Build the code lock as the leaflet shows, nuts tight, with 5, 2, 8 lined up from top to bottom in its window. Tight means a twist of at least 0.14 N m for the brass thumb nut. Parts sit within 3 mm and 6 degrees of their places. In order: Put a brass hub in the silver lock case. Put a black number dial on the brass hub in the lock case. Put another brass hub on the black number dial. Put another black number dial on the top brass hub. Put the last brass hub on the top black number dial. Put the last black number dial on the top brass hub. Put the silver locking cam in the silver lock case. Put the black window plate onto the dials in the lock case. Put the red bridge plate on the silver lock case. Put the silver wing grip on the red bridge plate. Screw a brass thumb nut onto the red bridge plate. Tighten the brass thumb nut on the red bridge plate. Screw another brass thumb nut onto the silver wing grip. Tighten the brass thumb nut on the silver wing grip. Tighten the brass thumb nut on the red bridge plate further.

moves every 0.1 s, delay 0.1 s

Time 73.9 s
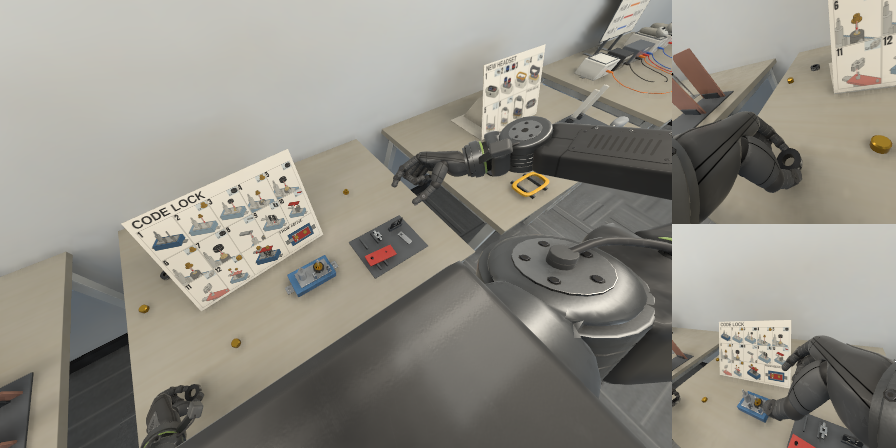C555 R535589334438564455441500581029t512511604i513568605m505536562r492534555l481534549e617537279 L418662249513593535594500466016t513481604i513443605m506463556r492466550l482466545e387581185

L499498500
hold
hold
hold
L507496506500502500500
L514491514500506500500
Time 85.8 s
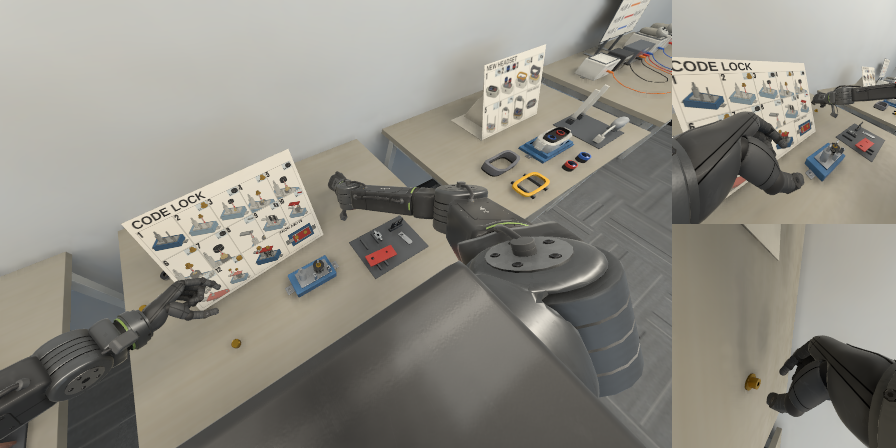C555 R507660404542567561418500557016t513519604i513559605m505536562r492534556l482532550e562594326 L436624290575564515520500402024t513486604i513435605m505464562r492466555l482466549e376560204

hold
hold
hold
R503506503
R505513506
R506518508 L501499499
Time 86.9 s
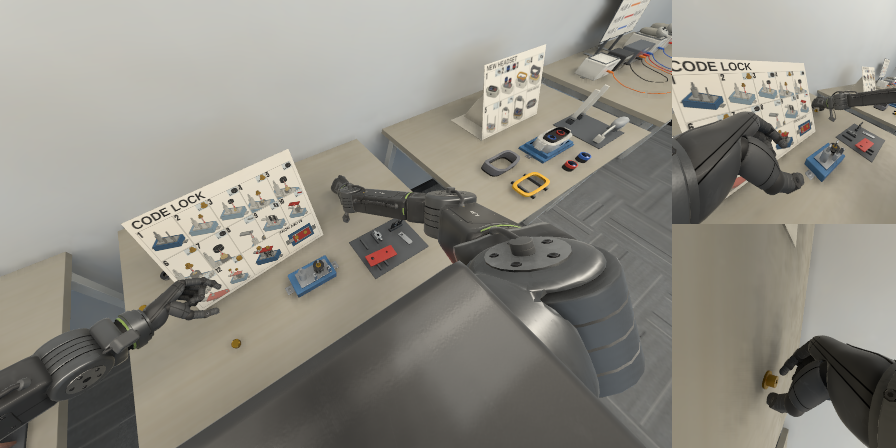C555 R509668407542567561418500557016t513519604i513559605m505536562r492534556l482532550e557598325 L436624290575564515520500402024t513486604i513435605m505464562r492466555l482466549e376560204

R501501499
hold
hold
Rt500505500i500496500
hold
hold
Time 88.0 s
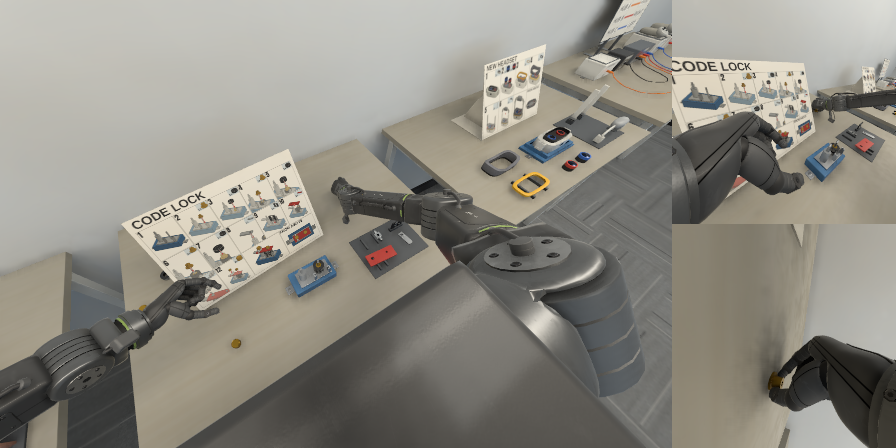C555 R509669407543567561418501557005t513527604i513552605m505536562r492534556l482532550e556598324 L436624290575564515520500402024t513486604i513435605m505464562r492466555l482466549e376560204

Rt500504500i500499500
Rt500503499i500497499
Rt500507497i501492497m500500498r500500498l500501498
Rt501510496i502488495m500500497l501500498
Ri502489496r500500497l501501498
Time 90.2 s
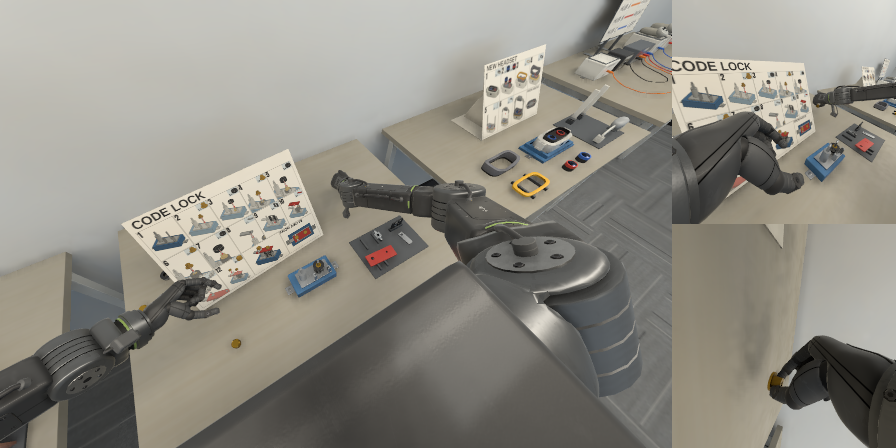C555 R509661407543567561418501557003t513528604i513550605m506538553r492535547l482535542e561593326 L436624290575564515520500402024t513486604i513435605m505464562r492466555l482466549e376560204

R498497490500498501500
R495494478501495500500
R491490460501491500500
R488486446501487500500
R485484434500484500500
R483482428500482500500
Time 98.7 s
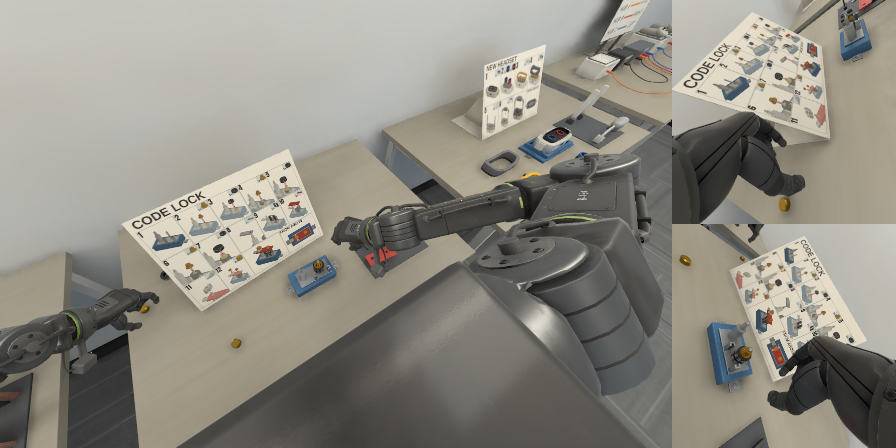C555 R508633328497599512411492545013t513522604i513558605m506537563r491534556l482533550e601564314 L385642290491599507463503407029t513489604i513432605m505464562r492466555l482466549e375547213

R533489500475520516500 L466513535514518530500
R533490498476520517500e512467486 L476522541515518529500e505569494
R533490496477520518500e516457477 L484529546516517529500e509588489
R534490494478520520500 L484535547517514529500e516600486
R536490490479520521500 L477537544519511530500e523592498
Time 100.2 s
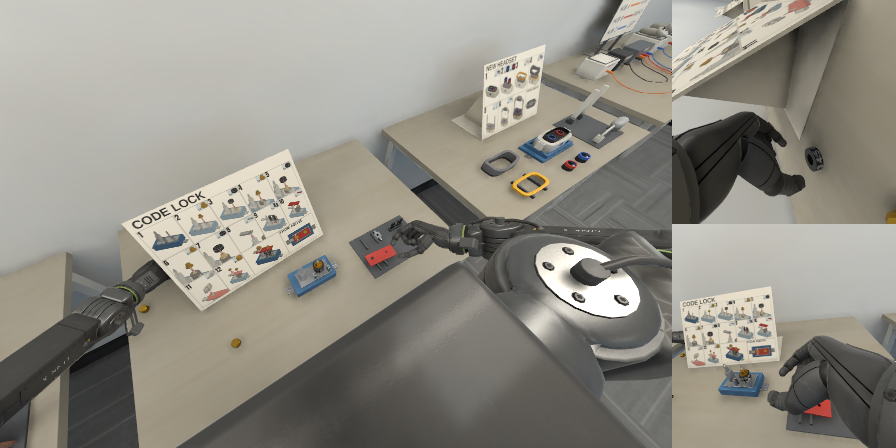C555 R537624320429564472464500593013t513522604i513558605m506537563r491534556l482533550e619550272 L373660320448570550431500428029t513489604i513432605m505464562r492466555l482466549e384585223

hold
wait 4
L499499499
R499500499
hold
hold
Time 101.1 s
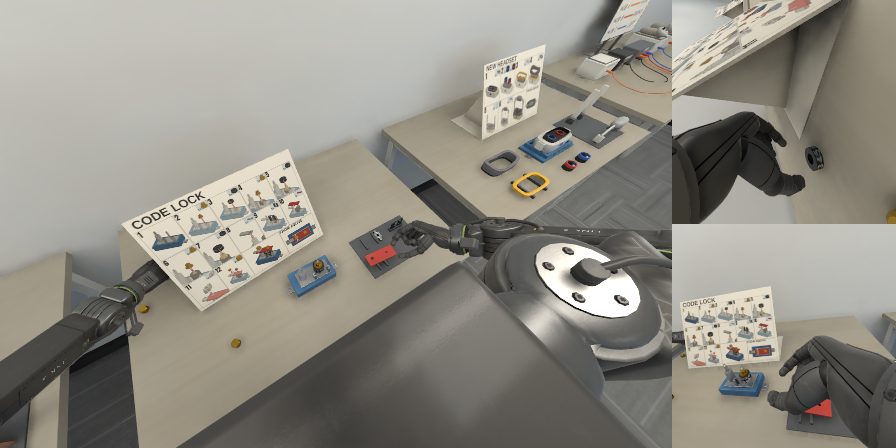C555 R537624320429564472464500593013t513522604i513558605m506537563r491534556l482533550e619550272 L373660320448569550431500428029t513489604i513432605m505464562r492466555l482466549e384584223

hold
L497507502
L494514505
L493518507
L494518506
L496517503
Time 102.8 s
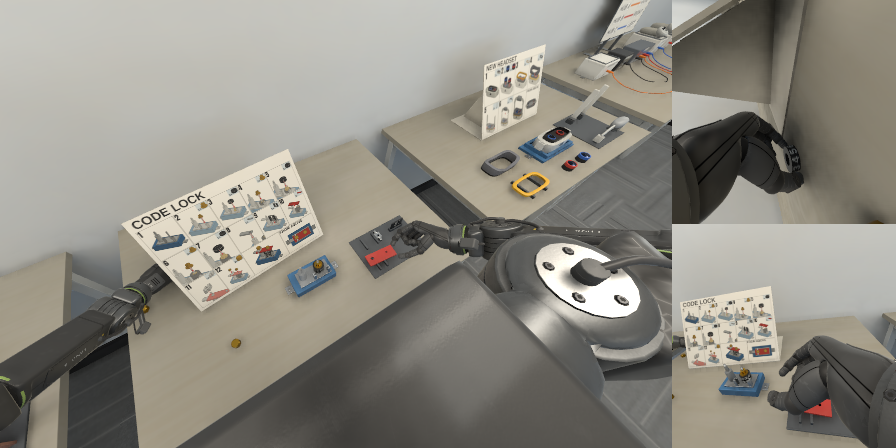C555 R537624320429564472464500593013t513522604i513558605m506537563r491534556l482533550e619550272 L370669322448570550431500428021t513484604i513437605m505464562r492466556l482467550e387586232

Lt499496500i499505500
Li499505500
Lt500496500i500506500
Lt500498500i500504500
Lt500496499i501505499
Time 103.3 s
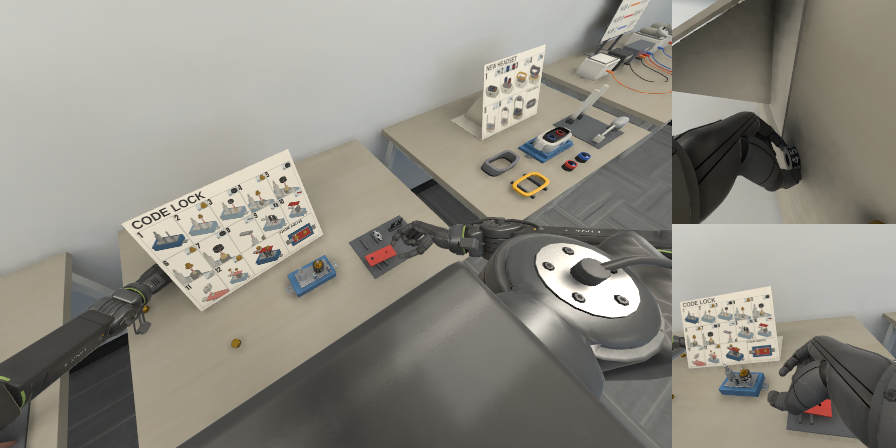C555 R537624320429564472464500593013t513522604i513558605m506537563r491534556l482533550e619550272 L370669322448570550431500428016t513481605i512441606m505464562r492466556l482467550e387586232

Lt501491498i502509497m500500498r500500498l500500498
Lt501487497i502512496m500500497
Lr500500497
Lm500500497l501500498
Lt501487497r500500498
Lm500500497r500500498l501500498
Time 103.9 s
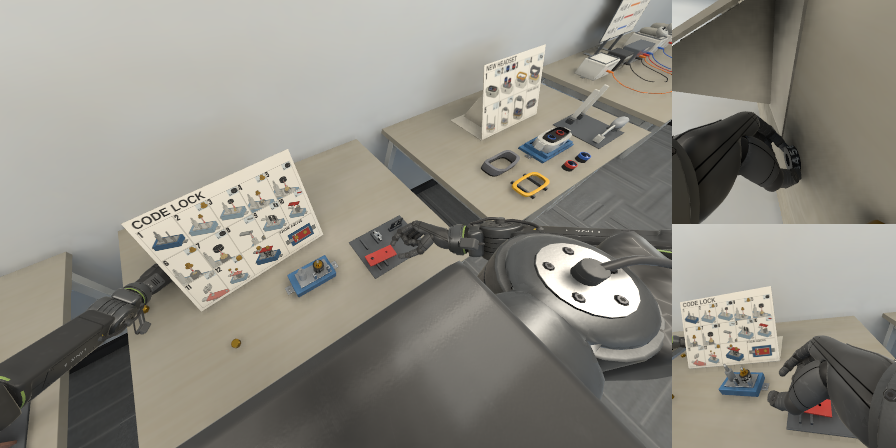C555 R537624320429564472464500593013t513522604i513558605m506537563r491534556l482533550e619550272 L370669322448570550431500428014t513480604i513443605m505464558r492467552l483467547e387586232

hold
Lm500500497r500500498l500500498
hold
L500498499i501512497m501500498r500500498l500500498
L500492499
L500485499m500499498r500499498l500499499
L500479499
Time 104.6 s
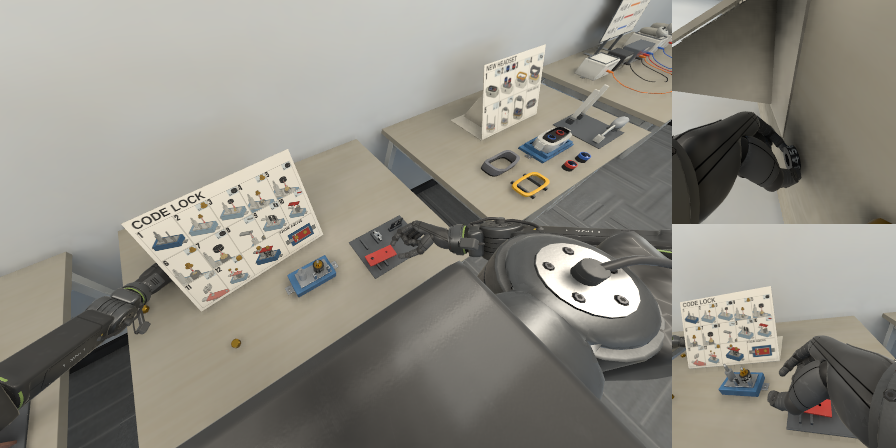C555 R537624320429564472464500593013t513522604i513558605m506537563r491534556l482533550e619550272 L370667322448570550431500428015t513480604i512443605m506463554r492467549l482467544e387585231

L501477499
L500482499
hold
hold
hold
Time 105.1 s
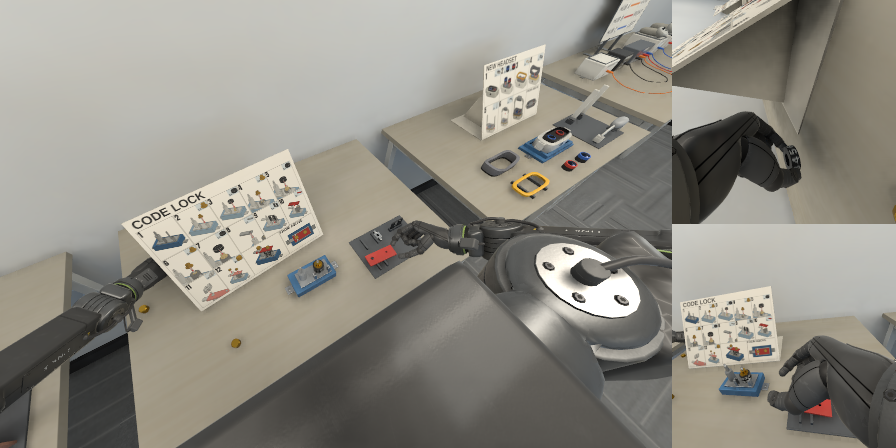C555 R537624320429564472464500593013t513522604i513558605m506537563r491534556l482533550e619550272 L370661322448570550431500428015t513480604i512443605m505463553r492466548l482466544e384582228

L501499499
hold
hold
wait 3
Le498493506
hold
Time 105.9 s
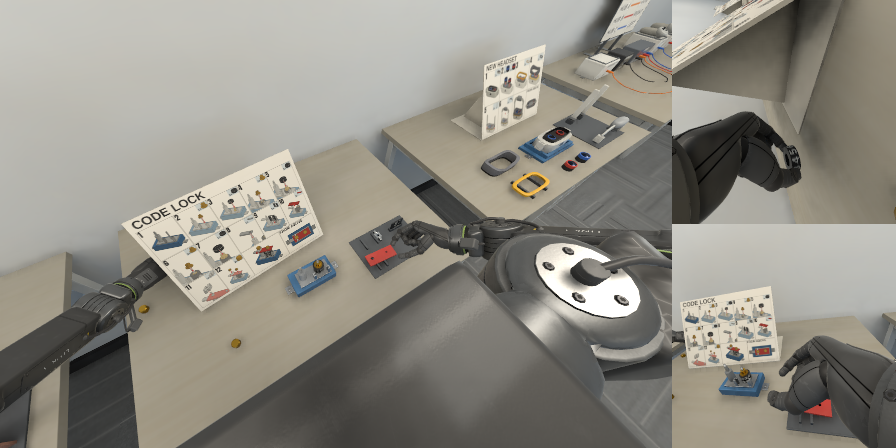C555 R537624320429564472464500593013t513522604i513558605m506537563r491534556l482533550e619550272 L370661322448570550431500428015t513480604i512443605m505463553r492466548l482466544e384582228

Le497487512
Le497484515
L500499498e497481517
L502496491e495483504
L506491482
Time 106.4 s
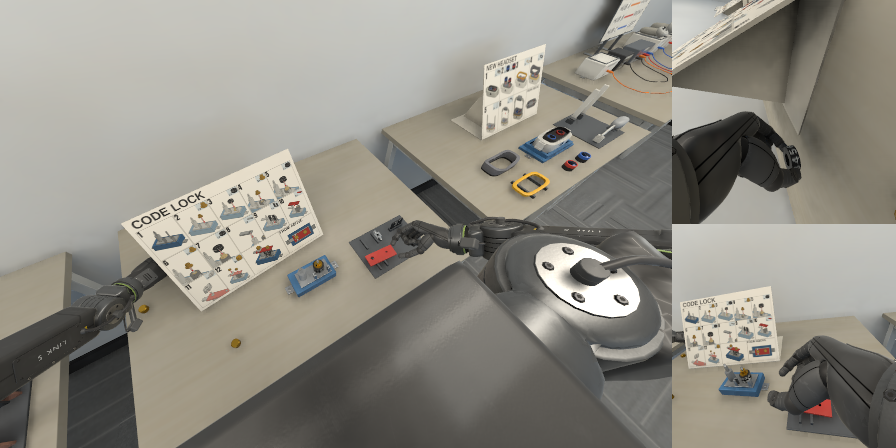C555 R537623320429564472464500593013t513522604i513558605m506537563r491534556l482533550e619550272 L371661322448569550431500428015t513480604i512443605m505463553r492466548l482466544e383576233

L512483466499501500500
L517475452
L523470441500502500500e483464449
L529467437500503500500e487463448
L535468442e492466452
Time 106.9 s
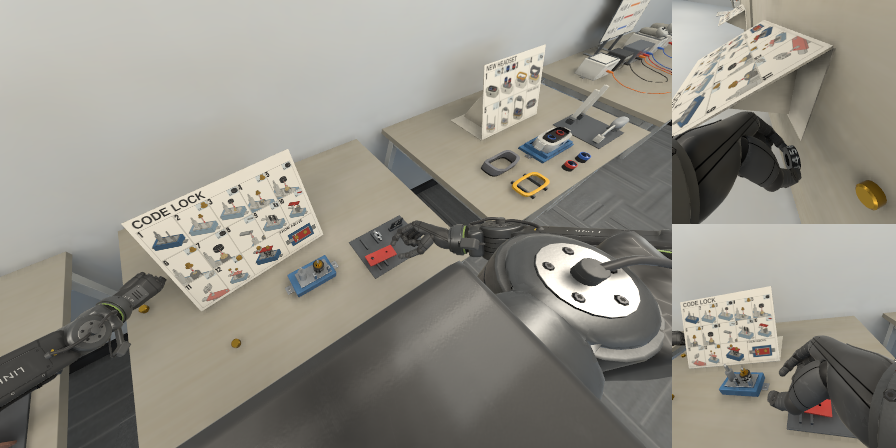C555 R537623320429564472464500593013t513522604i513558605m506537563r491534556l482533550e619550272 L377652304449569551429499429015t513480604i512443605m505463553r492466548l482466544e377565216

L540470452500503499500e496471461
L546474467500503499500
L551478482500503499500
L557482499500503500500
L562487513499503500500e499491542
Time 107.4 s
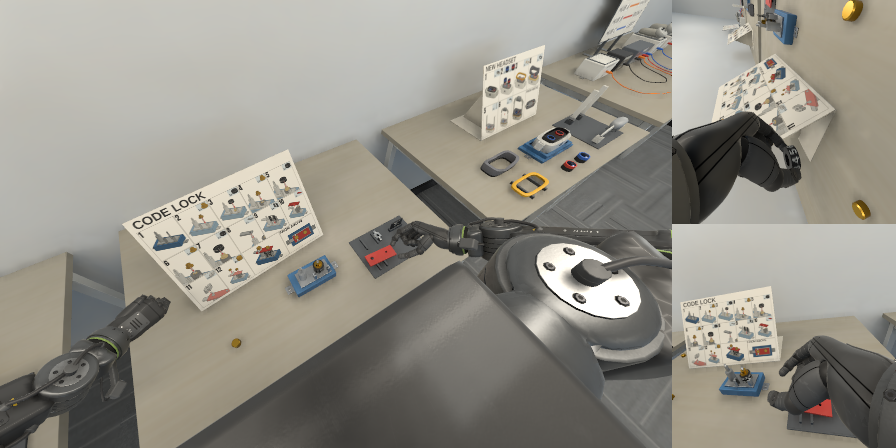C555 R537624320429564472464500593013t513522604i513558605m506537563r491534556l482533550e619550273 L396642292451569552427500432015t513480604i512443605m505463553r492466548l482466544e375556208

L566491527499503500500e503497563
L567495537499503500500e510502577
L568497542e518505583
L569498544500502500500e525507582
L571497542500503500500e533510578
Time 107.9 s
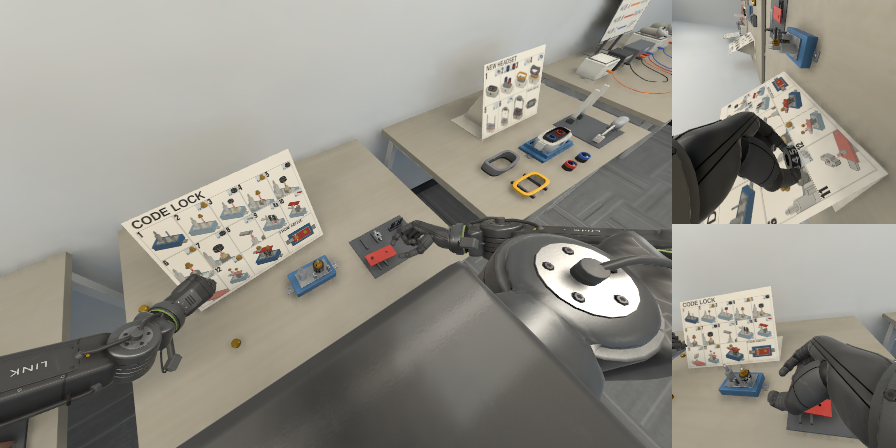C555 R537624320429564472464500593013t513522604i513558605m506537563r491534556l482533550e619550272 L422640306452570553425499434015t513480604i512443605m505463553r492466548l482466544e380556237

L573498539e537518568
L575499534500503500500e538528555
L577500529501503500500
L579501523501503500500
L580502517501503499500
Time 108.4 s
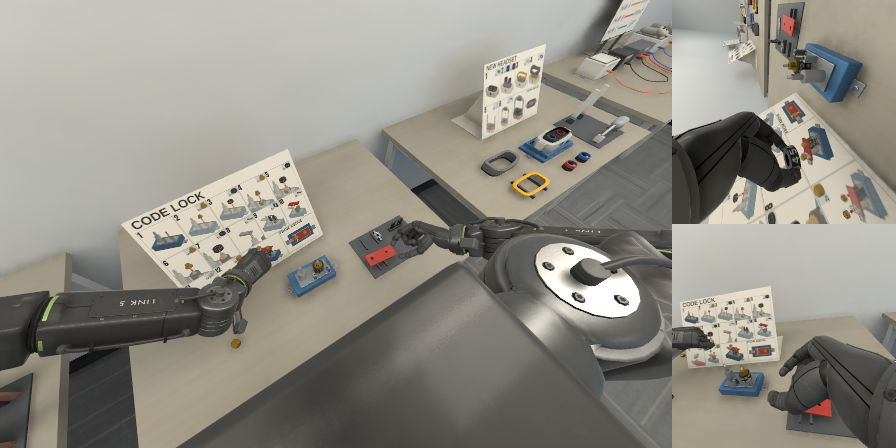C555 R537624320429564472464500593013t513522604i513558605m506537563r491534556l482533550e619550272 L453640320454570555422498437015t513480604i512443605m505463553r492466548l482466544e395566261

L581503511500503499500e550542530
L581504507500504499500e549555516
L570509504e545554507
L553515502
L532519500
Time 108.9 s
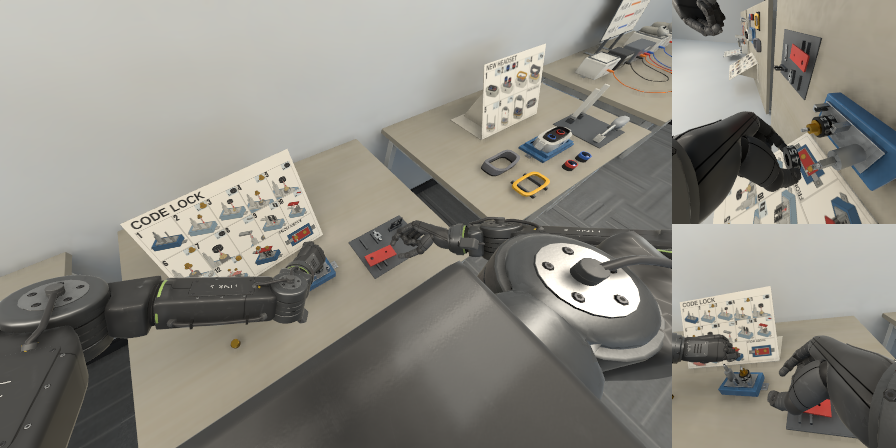C555 R536624320429564472464500593013t513522604i513558605m506537563r491534556l482533550e618550272 L483643324456570556420498440015t513480604i512443605m505463553r492466548l482466544e414584270

L516520499501501500500e517523495
L505515499e507519491
Le502516490
hold
L499501499
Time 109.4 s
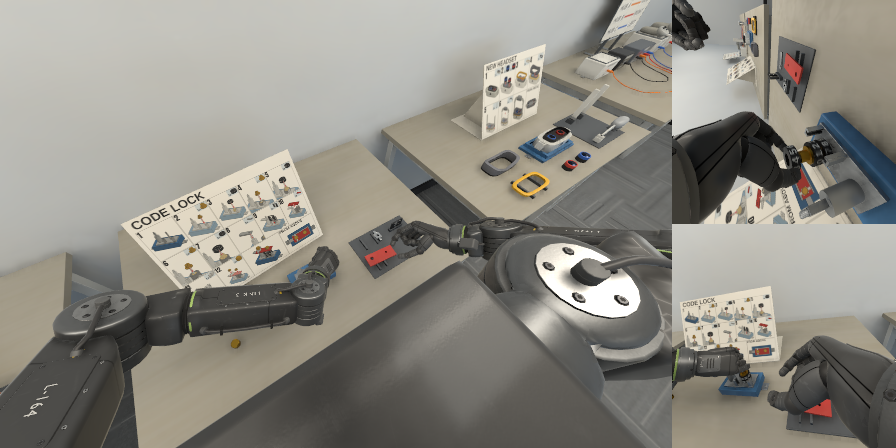C555 R536624320429564472464500593013t513522604i513558605m506537563r491534556l482533550e618550272 L487648324456570557420498440015t513480604i512443605m505463553r492466548l482466544e418591267

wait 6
L499499498
hold
hold
hold
hold
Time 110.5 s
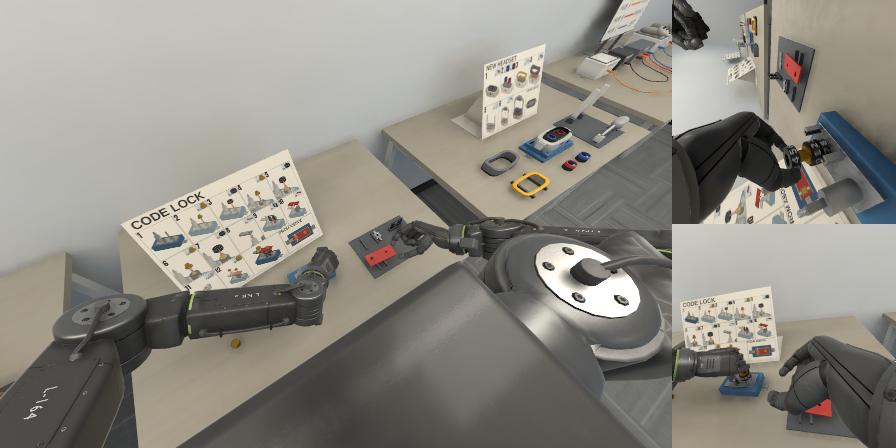C555 R536624320429564472464500593013t513522604i513558605m506537563r491534556l482533550e618550272 L487648324457570557420499440015t513480604i512443605m505463553r492466548l482466544e418592267

L499500498
L499501498
L500502498
L500503499
L500503499
L500503499
L499503499
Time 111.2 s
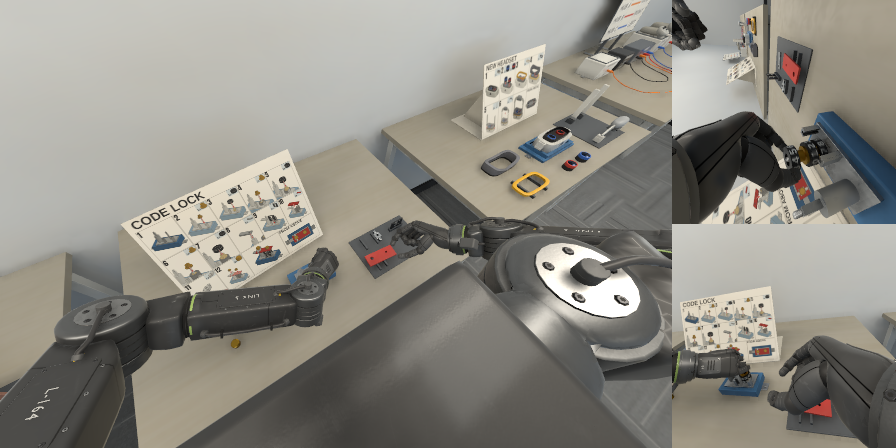C555 R536624320429564472464500593013t513522604i513558605m506537563r491534556l482533550e618550272 L487650324457570557420499440015t513480604i512443605m505463553r492466548l482466544e418592266

L499503499500499500500
hold
hold
L500500498
hold
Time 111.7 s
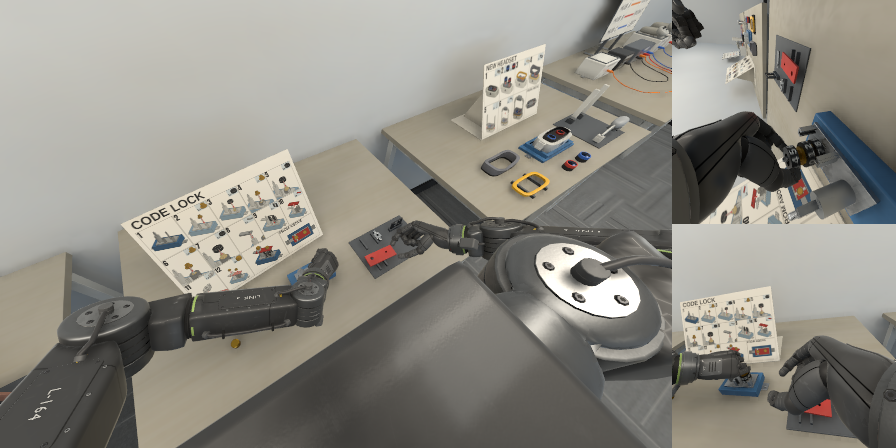C555 R536624320429564472464500593013t513522604i513558605m506537563r491534556l482533550e618550272 L486651324456570556420498440015t513480604i512443605m505463553r492466548l482466544e419593266

hold
Li502511498r500499499l500499499
hold
L500501499
L500503499501500501500
L501504499i501512497r499499499
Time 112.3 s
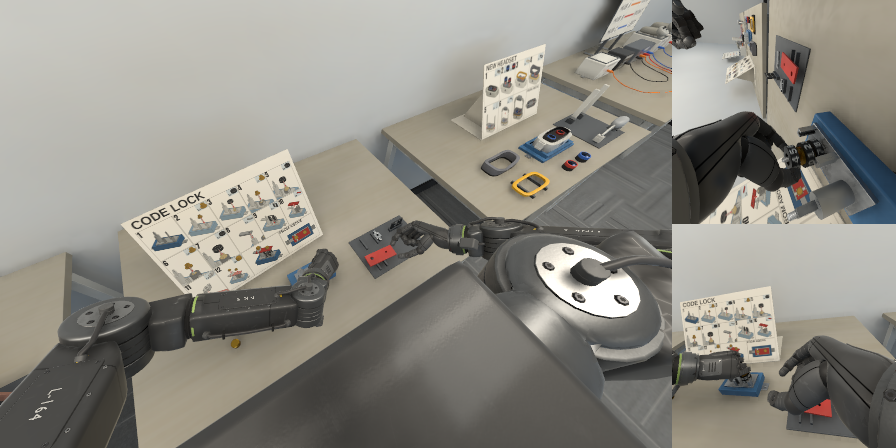C555 R536624320429564472464500593013t513522604i513558605m506537563r491534556l482533550e618550272 L486651324456570556420498440015t513479604i513442606m505463553r492465547l482465543e419593266

L501504499
L500503499
hold
hold
hold
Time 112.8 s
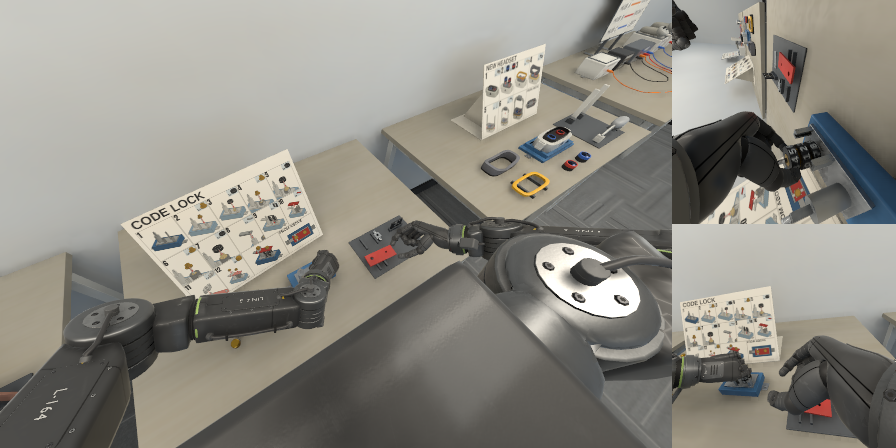C555 R536624320429564472464500593013t513522604i513558605m506537563r491534556l482533550e618550272 L487652324455569557420498440016t513480604i512442606m505463553r491464547l482465543e420594266

hold
Lt501494499i501506499
Lt501500500i500501500
Lt500501500i500499500
Lt500502500i500498500
Lt500502500i500498500
Lt500503500i500497500
Lt500505500i500494500m500501504r500500502l500500502
Lt500504500i500496500m500501506r500501503l500501502
Li501497500m500501507r500502506l501502505
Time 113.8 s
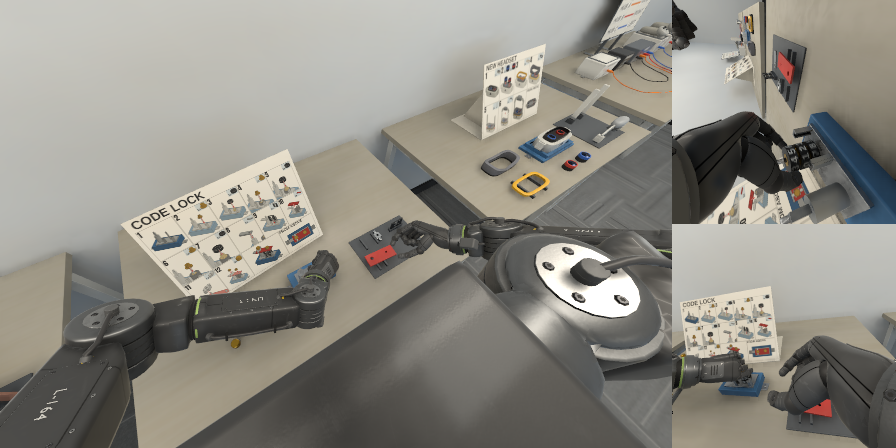C555 R536624320429564472464500593013t513522604i513558605m506537563r491534556l482533550e618550272 L487653324455569557420498440024t512485604i512435606m505464556r491465548l482465544e420594266

Lm500500505l500501503
Lm500500504
Lr500500502l500500501
Ll500500501
Lr500500502
Ll501500501
Ll501500501
Lr500500501
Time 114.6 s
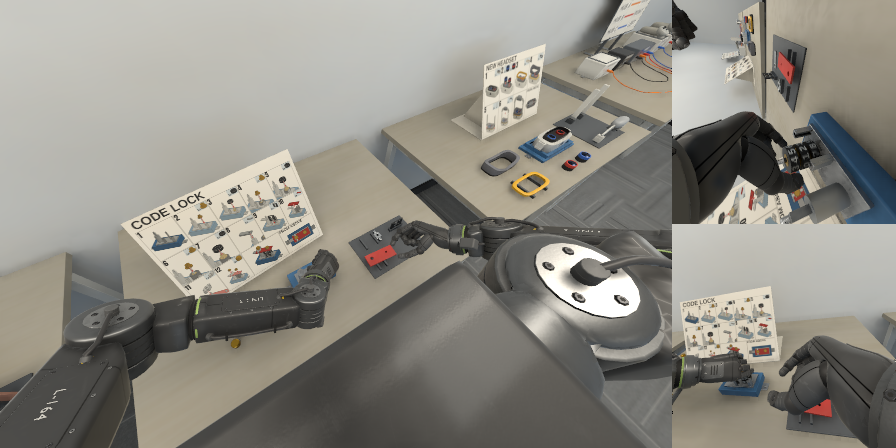C555 R536624320429564472464500593013t513522604i513558605m506537563r491534556l482533550e618550272 L487653324455569557420498440025t512486604i513434606m505464562r491466555l482467549e420594266

Ll500500501
hold
Rt499496501i499505501 Ll500500501
Rt500487502i499515502
Rt500476501i500522501
Rt500473499i500524498
Rt500479497i501517496
hold
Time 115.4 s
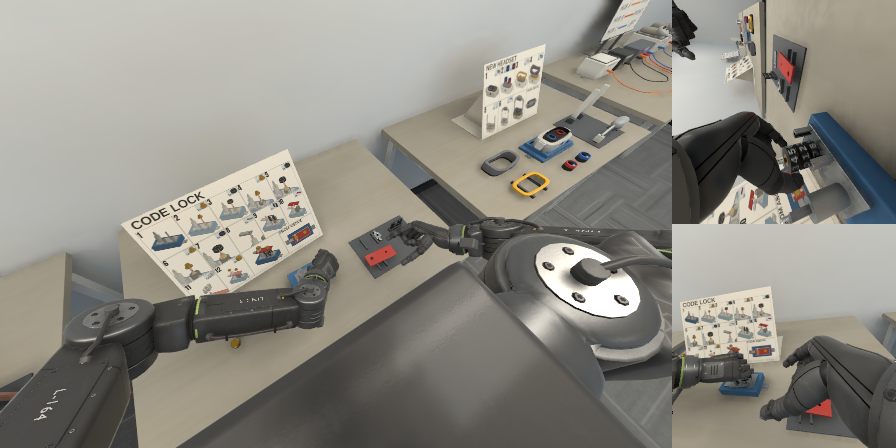C555 R536624320429564472464500593051t512496605i512583606m506537563r491534556l482533550e618550272 L487653324455569557420498440025t512486604i513434606m505464562r491466556l482467550e420594266

hold
hold
R502503502500504497500t501502501i500497501 L500489499
R504508506499508494500t500508501i499492496 L499478499
R508515512497514489500t500511498i500489491 L496466497499498497500e488484505
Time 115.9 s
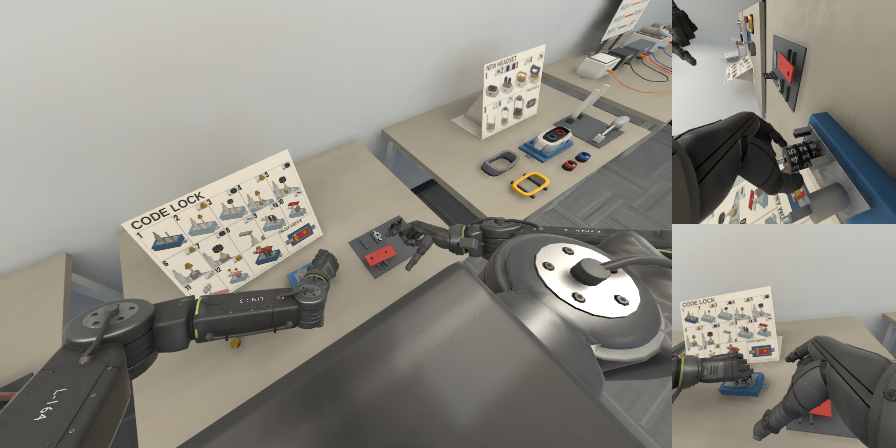C555 R537624320429565473466501594058t513490603i513584606m506537563r491534556l482533550e618550272 L487651324455569557420498440025t512486604i513434606m505464562r491466556l482467550e419593266

R512520517496520485500t500512494i500490488 L491460494497496493500e481482502
R514524521495524481500i501491489 L482465489494492485500e471486491
R516527523495527479500i501490494 L474474484492489478500e463493477
R516528524495528478500i501490497 L468481481490486472500e458497466
R516529525495528478500t499495491i501494499e490506545 L465485479489484470500e457499459
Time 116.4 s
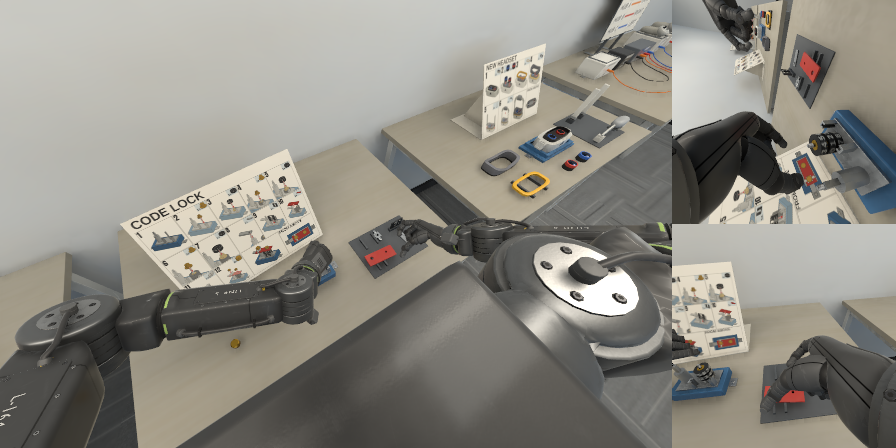C555 R542634329439579488495512599030t513509607i514565592m506537563r491534556l482533550e617551279 L481638320464580548426507433025t512486604i513434606m505464562r491466556l482467550e407588261

R517529525495528478500t499500488i500496500e484504557 L464487479489484469500e459498455
R517529527495528478500t500507491e478505565 L463488479489484469500
R516529527495528477500t501511494i500499500e472509566 L463488479489484469500
R515529527495529477500t501510497e467515563 L463488479489484469500
R514529526495529477500t500502499i501498499e462519558 L463488478489484470500
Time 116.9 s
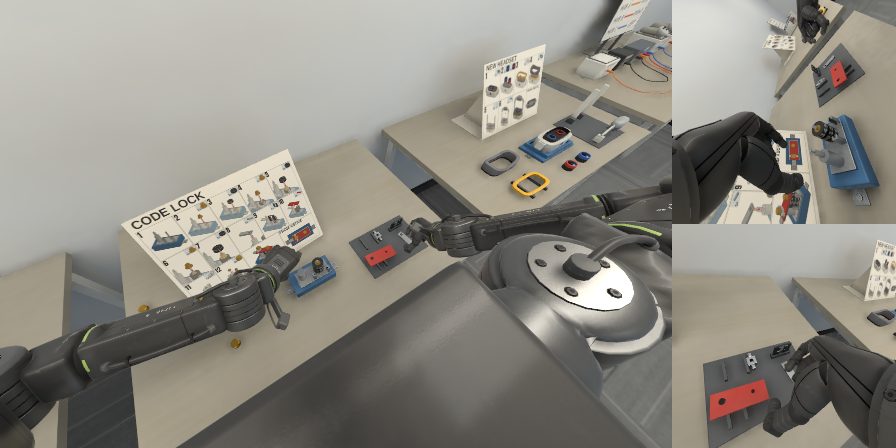C555 R550647340463593500537515592022t514513591i514560592m506537563r491534556l482533550e609554303 L468634312494595529450522416025t513486604i513434606m505464562r491466556l482467550e391586241

R514529526495528478500t499500499i500496498m500500498r500500498l501500499e459522555 L463489478489484470500
R514528524495527479500t500501500i499500500m499500500r500500499l501500500 L464489478488484469500
R512526523495524480500t500503500i499502501r500501500 L463490478488484469500
R510520519496520484500t500501500i500501501m500500501r500500501 L464491478488485469500
R506514513497514488500t500502500i500501500 L464491477489485469500
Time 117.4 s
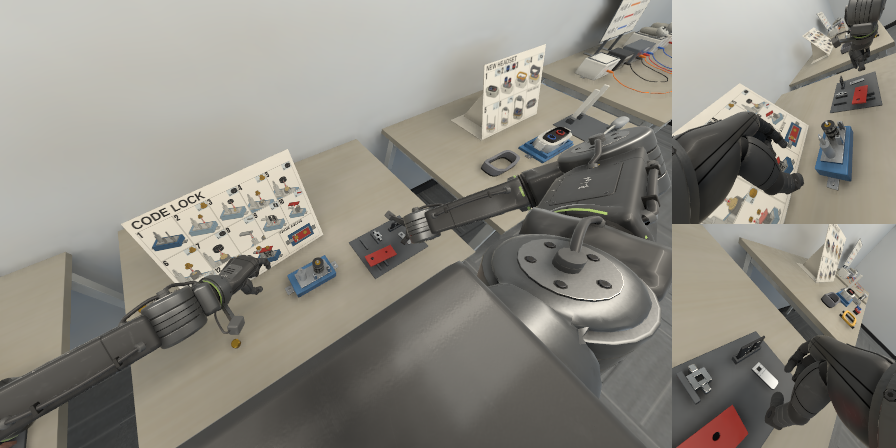C555 R557659351492600501571505571018t514517591i514559592m505537562r492534555l483533550e594562321 L454630303530594516481522404025t513486604i513434606m505464562r491466556l482467550e382580220

R504508507499509493500 L464490477489484470500
L464490477489484470500
L466491478489485471500
L469492480490486473500
L475494485492489478500e493467488
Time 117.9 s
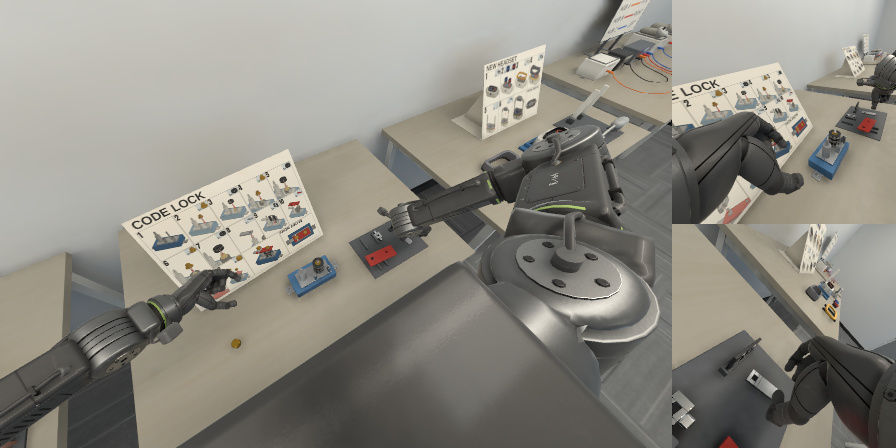C555 R559662354500600500578500563017t514519591i514560591m505537563r492534556l483533550e590564324 L441625294564576512509509401025t513486604i513434606m505464562r491466556l482467550e378569204

L482495489495491485500e493470496
L489497494497494491500e497480502
Le498489503
hold
R500499499
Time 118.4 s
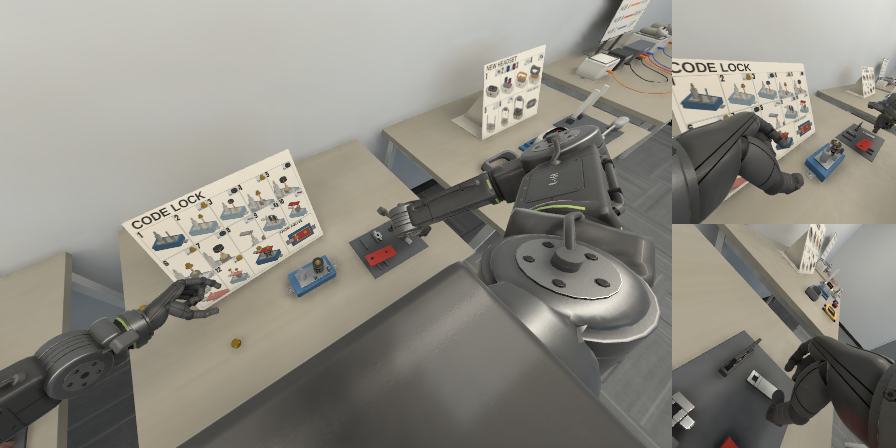C555 R559662354500600500578500563017t514519591i514560591m505537563r492534556l483533550e590564324 L436624290575564515520500402025t513486604i513434606m505464562r491466556l482467550e376561203

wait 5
L501500499
hold
hold
hold
R498508502
R496516504
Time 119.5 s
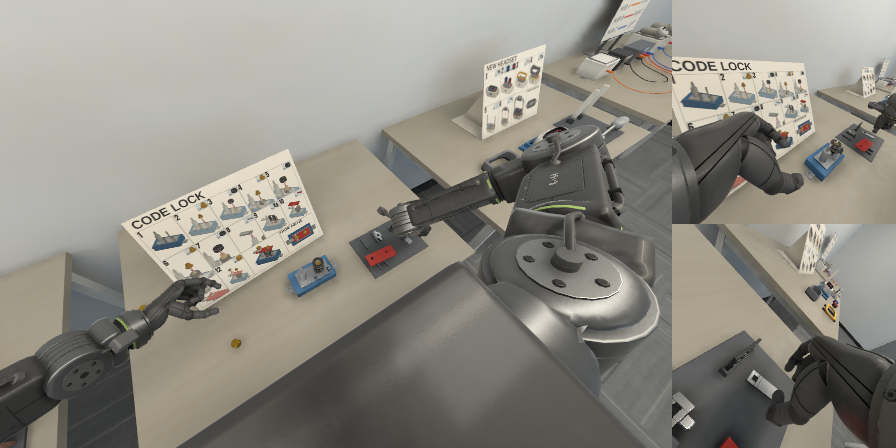C555 R559662354500600500578500563017t514519591i514560591m505537563r492534556l483533550e590564324 L436624290575564515520500402025t513486604i513434606m505464562r491466556l482467550e376561203

R495522506
R495523505499499500500
R497521503
R499517501
R500510500
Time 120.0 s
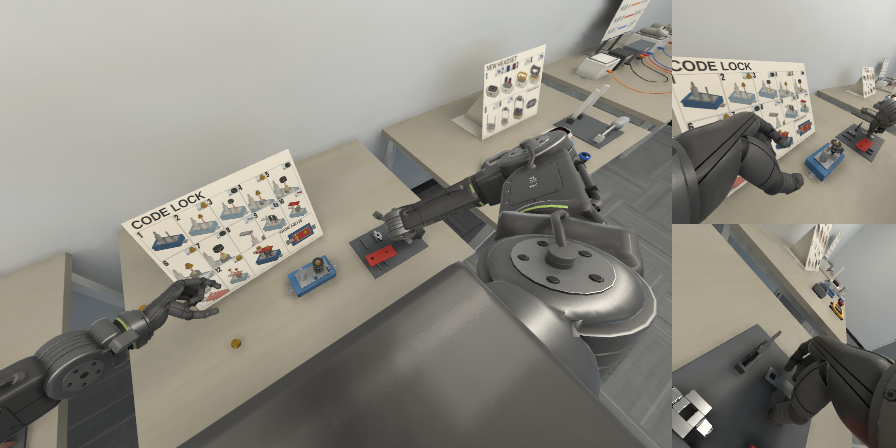C555 R557671356500600499577500563017t514519591i514560591m505537563r492534556l483533550e584569327 L436624290575564515520500402025t513486604i513434606m505464562r491466556l482467550e377561203

hold
R500502499
Ri500500501
Rt501500500
hold
Rt501505500i500496501
R500502499500500500500
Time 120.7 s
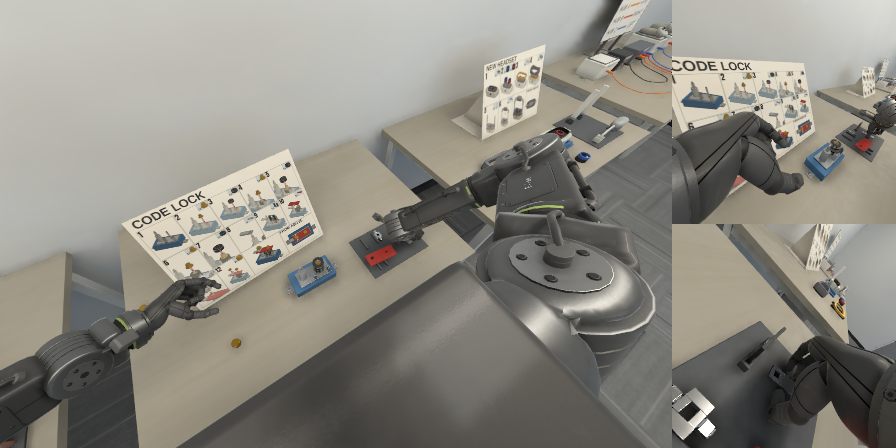C555 R557672356500600500577500563016t514519590i514559591m505537563r492534556l483533550e584570328 L436624290575564515520500402025t513486604i513434606m505464562r491466556l482467550e376561203

Ri500496501
Ri500496501
Ri500496501
Rt500502500i500496501
Rt500503500i500496501
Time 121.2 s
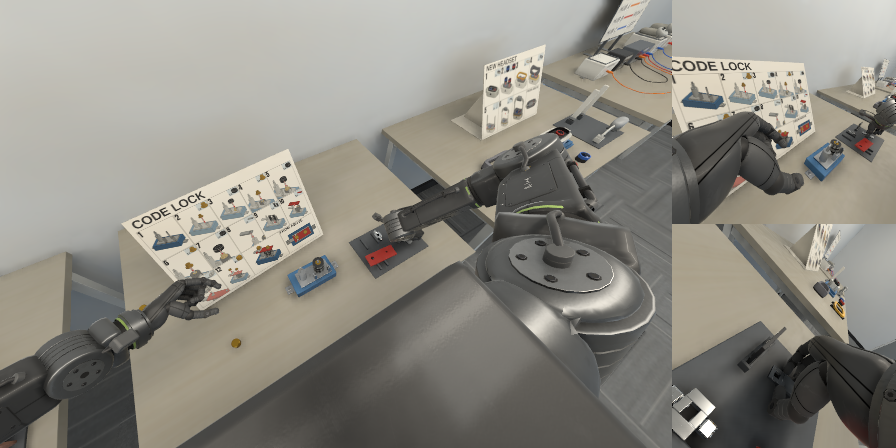C555 R557672356500600500577500563008t514524590i515553591m505537563r492534556l483533550e584570328 L436624290575564515520500402025t513486604i513434606m505464562r491466556l482467550e377561203

Rt500502501i500501501
Rt501505498i501495498m500500499r500500499l500500499
Rt501511495i502489495m500500497r500500497l500500498
Rt502516492i503484491
Rm500500497l500500498
Rt502517491i503483491m500500497r500500498l500500498
Rr500500498
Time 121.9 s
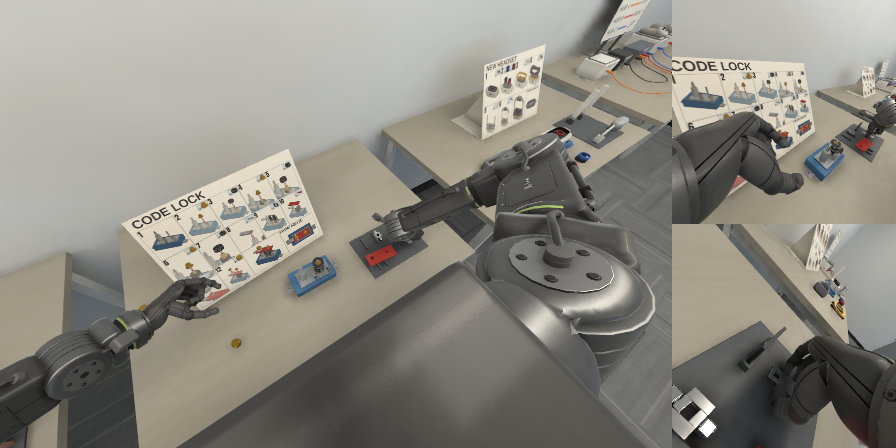C555 R557672356500600500578500563006t515525590i516552591m506537559r492534553l482533547e584570328 L436624290575564515520500402025t513486604i513434606m505464562r491466556l482467550e376561203

Rm500500497r500500498l501500498
hold
Rm500500497r500500498l500501498
hold
R500501499
R500498499t502517491m500501498r500501498l500501498
R500494499
R500489500
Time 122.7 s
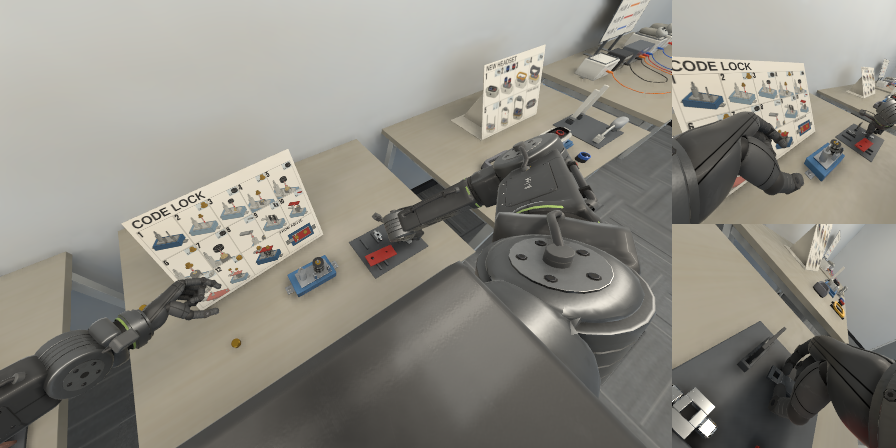C555 R557671356500600500577500563006t515526590i516552591m506538553r492534549l482535544e584569328 L436624290575564515520500402025t513486604i513434606m505464562r491466556l482467550e376561203

R501485499e506490499 L501499499
R501482499r500501499
R501482499
R500486499
hold
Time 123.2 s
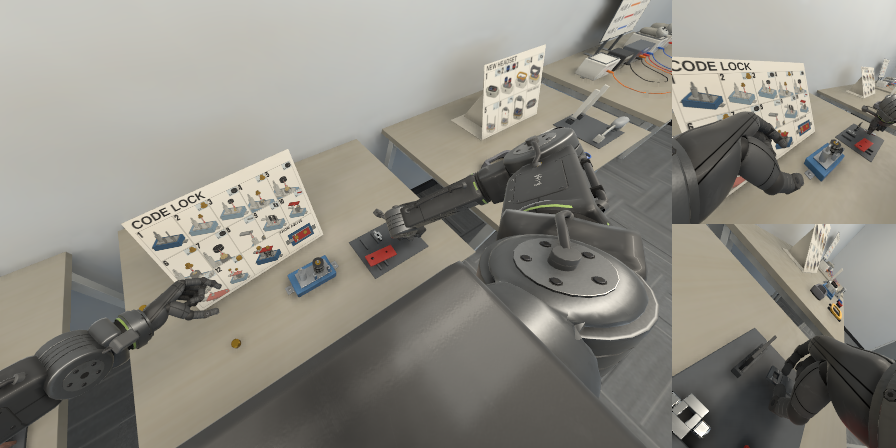C555 R557665356500600499577500563007t515526591i516551592m506538553r492535547l482535543e587566326 L436624290575564515520500402025t513486604i513434606m505464562r491466556l482467550e376561203

R500496499
hold
hold
hold
R497499498500496500500
R494498497500492500500
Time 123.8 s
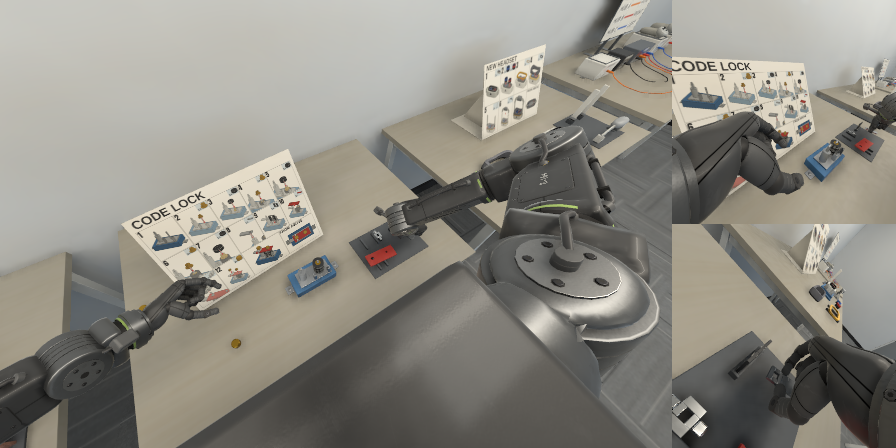C555 R557664356500600499577500563007t515526591i516551592m506538553r492535547l482535543e588565326 L436624290575564515520500402025t513486604i513434606m505464562r491466556l482467550e376561203

R490497494500485500500
R487495493500479500500
R484495491500474500500
R482494490500472500500
R481495489500471501500
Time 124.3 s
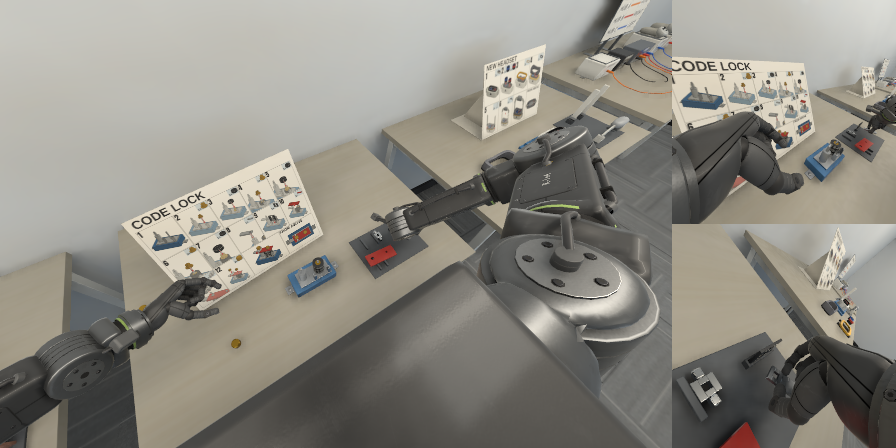C555 R552663354501600499559500581007t515526591i516551592m506538553r492535547l482535543e589564325 L436624290575564515520500402025t513486604i513434606m505464562r491466556l482467550e376561203

R481494490500470501500
R481494490500470501500
R482494490501470501500
R481494489501470501500e510500489
R482495489500470500500
